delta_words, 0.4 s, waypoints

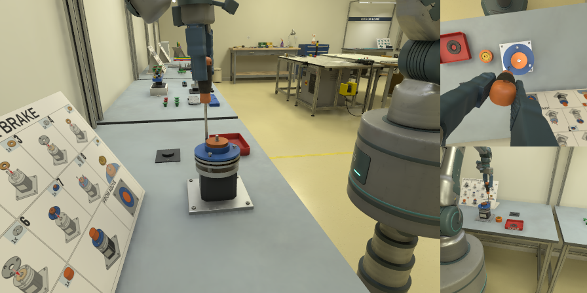R -43 80 601, 5 100 -1, -26 1 -97, 31. Base. Camera 376, 0 38 92, 100 0 0

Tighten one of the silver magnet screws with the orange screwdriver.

R left 7 down 1 away 8 tipaway 1 cw 39 tipleft 1 close 9 B500500500
